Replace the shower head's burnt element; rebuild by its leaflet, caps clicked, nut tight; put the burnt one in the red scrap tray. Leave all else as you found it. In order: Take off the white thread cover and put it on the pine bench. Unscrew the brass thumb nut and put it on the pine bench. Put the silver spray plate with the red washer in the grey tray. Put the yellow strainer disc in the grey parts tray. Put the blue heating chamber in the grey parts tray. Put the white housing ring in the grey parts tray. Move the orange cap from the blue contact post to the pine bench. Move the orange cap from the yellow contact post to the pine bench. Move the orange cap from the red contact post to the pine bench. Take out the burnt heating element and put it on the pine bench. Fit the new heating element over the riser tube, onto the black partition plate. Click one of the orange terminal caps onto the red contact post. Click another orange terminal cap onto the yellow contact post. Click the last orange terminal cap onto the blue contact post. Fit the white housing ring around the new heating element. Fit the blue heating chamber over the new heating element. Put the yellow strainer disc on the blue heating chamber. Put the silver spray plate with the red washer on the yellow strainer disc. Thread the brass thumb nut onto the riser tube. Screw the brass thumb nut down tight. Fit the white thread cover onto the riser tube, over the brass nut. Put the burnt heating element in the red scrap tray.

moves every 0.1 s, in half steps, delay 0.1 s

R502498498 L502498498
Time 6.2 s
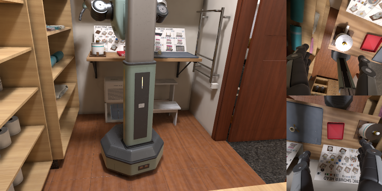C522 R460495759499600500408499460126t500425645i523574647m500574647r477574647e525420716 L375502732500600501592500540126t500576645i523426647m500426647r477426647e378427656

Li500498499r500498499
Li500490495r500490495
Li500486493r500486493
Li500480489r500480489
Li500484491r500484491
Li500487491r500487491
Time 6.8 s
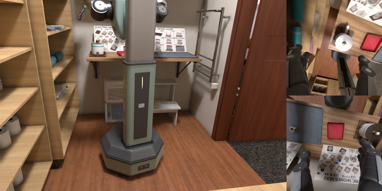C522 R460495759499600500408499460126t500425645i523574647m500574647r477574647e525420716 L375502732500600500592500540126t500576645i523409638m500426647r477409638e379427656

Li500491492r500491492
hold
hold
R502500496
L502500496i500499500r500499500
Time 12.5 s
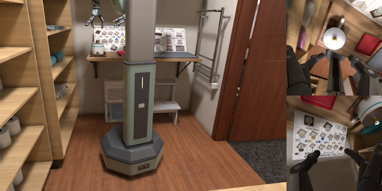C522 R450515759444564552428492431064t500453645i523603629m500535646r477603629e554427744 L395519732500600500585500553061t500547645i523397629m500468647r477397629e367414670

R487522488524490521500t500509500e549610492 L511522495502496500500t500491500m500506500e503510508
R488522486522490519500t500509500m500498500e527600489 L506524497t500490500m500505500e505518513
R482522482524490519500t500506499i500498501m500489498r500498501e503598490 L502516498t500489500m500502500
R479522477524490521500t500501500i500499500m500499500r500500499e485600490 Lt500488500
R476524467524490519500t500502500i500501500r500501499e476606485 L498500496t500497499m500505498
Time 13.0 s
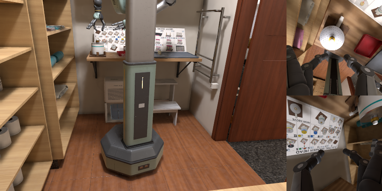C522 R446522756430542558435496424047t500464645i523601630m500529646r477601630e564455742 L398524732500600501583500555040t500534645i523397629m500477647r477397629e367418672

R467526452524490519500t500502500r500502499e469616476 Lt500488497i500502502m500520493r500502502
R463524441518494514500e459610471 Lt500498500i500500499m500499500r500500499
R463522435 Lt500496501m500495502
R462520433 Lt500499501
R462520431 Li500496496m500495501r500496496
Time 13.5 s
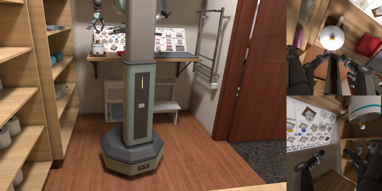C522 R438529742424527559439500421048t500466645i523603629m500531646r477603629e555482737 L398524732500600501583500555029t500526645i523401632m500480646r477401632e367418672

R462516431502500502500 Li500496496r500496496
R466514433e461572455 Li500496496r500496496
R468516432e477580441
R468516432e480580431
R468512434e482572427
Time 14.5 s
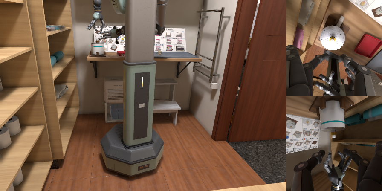C522 R421537713424526559439501421048t500466645i523603629m500531646r477603629e539517709 L398524731500600501583500555031t500525645i523402633m500477647r477402633e367418672

hold
hold
Li500496496r500496496
hold
hold
hold
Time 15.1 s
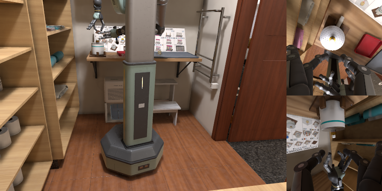C522 R421537713423526559439500421048t500466645i523603629m500531646r477603629e539517709 L398524731500600501583500555031t500525645i523402633m500477647r477402633e367418672

Li500494494r500494494
R502498498 L502498498
L504496496i500496496r500496496
R502498496 Li500496496r500496496
hold
Li500496496r500496496
R502498498
R496502504 L498508502
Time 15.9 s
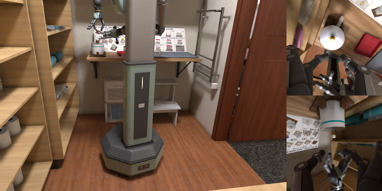C522 R421537713424526559439500421048t500466645i523603629m500531646r477603629e539517709 L398524731500600501583500555031t500525645i523402633m500477647r477402633e367418672

R478512516 L489528505
R465520526 L485546508i500496496r500496496
R460524530 L482552512
R460526530 L485550510
R460524530 L492544503e497544510
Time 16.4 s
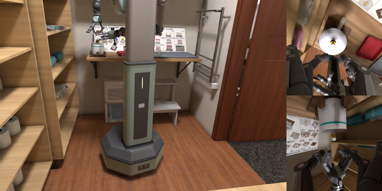C522 R415541718424526559439500421048t500466645i523603629m500531646r477603629e535516710 L395533734500600500584500555031t500525645i523402633m500477647r477402633e367424675

R463522526 L498538500i500496496r500496496e493546505
R465522526 L500538498
R472516519 L500528498
R489508509 L502514498
Li500496496r500496496
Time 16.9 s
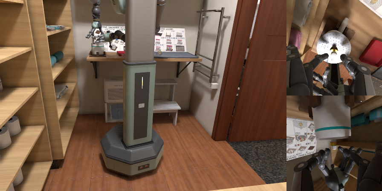C522 R404548727424526559439500421048t500466645i523603629m500531646r477603629e528515711 L393544734500600500583500555031t500525645i523402633m500477647r477402633e366433677

hold
hold
hold
R489504511e489492509
R476508519500498502500 L500500498i500496496r500496496
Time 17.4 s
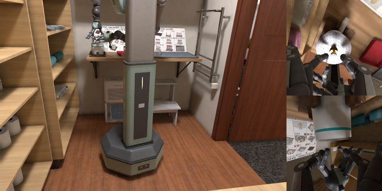C522 R404548727424526559439500421048t500466645i523603629m500531646r477603629e527515712 L393545734500600500583500555031t500525645i523403634m500477647r477403634e366433677

R473508521
R478508518500500500500t500501500m500499500 Lt500498500i500495495m500502500r500495495
R478506518t500505500m500495500 Lt500495500m500505500
R478504514
R489502509m500495500 Lt500496500m500505500
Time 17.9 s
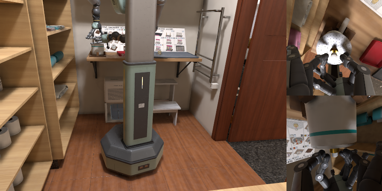C522 R397551732423526559439500421046t500466645i523603629m500531646r477603629e523514712 L393545734500600500583500555027t500523645i523403634m500479647r477403634e366433677

Rt500505500m500495500 Lt500496500m500505500
Rt500505500m500495500 Lt500496500m500505500
Rt500505500m500495500 Lt500496500m500505500
Rt500505500m500495500 Lt500496500m500500499
Rt500505500m500495500 Lt500496499m500508497
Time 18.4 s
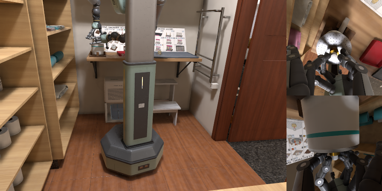C522 R396551734423526559439500420032t500473645i523603629m500523647r477603629e522514712 L393545734500600500583500555015t500517645i523402633m500484647r477402633e366433677

Rt500505500m500501500 Lt500485494i500498498m500526488r500498498
Rt500505500m500501500 Lt500476487i500501501m500540476r500501501
Rt500506500 Lt500472484i500504503m500543471r500504503
Rt500506500 Lt500472484i500505504r500505504
Rt500502499m500498499 Li500505504r500505504
Rt500512495i500497503m500480493r500498502 Li500505504r500505504
R500498496500498500500t500523489i500495504m500464483r500495504 L502496498500502500500i500503502r500503502
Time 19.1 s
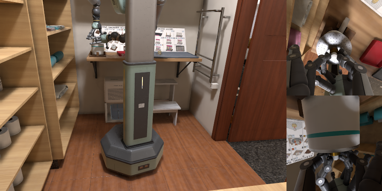C522 R396551734423526559439500421027t500478646i523603629m500523647r477603629e522514712 L393545734500600500583500555011t500515644i523408638m500486646r477408638e366434677

R502498498500486500500t500531484i500494505m500456474r500493506 L502496498500514500500
R504496500500474500500i500494505m500458475r500493505 L502498498500524500500
R506496501500468500500t500531484i500494505m500458475r500494505 L504498498500522500500
R506496501500466500500i500493505r500494505 L504496498500514500500
R506498499500466500500i500493505r500493504 L502496498500510500500
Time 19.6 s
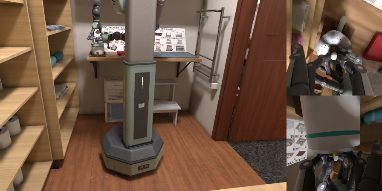C522 R395551735414526543455500411022t500480644i523595636m500520646r477595636e528510718 L393545734500600500590500543011t500515644i523413641m500486646r477413641e367433677

R508498499500466500500t500529485i500493504m500457474r500494504e521460541 L502498498500510500500
R508498499500466500500i500493504r500496503e513460540 L502496498500510500500
R508498499500466500500i500493504r500493504 L502496498500510500500
R508498501500466500500i500493504r500496502 L502496498500512500500
R508498501500466500500i500493503r500499500 L502496498500512500500e500510502
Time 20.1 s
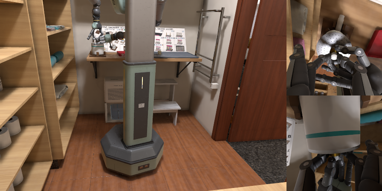C522 R395551735404526515484500401022t500481644i523584642m500520646r477585642e533501728 L393545734500600499594500534011t500515644i523413641m500486646r477413641e367432677

R508498501500466500500r500499500 L502498498502510500500
R508498501500470500500i500497501r500497502 L502498498502508500500
R508498499500482500500 L502496498500506500500e504508504
Ri500499501r500496502 Le504510504
Rr500499500
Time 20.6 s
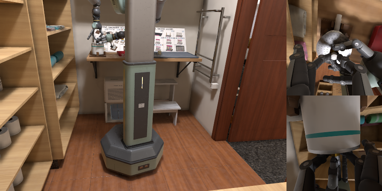C522 R395551735404525493507500400021t500481644i523578645m500520646r477582644e531494732 L393545734500600500596500526011t500515644i523413641m500486646r477413641e367433677

hold
Rt500532483m500454470r500499500 Lt500470482i500498499m500545468r500498499
R510498499500498500500t500533482m500452468r500498501 L502492498t500468481m500547465
Rt500534481m500452467r500497501 L502486498t500468480m500547464
L502482498
Rt500527487m500461477 L504484496
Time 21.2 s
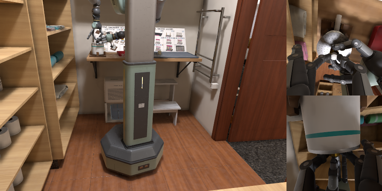C522 R395551735404525492508499400021t500481644i523577645m500519646r477579645e531494733 L393544734500600500596500526011t500514644i523411640m500486646r477411640e366433677

Rt500509497m500485495r500501500 L504482496
Rt500499500m500500501 L504478498
L504484498
Rt500500499m500500499
Rt500501499m500500499
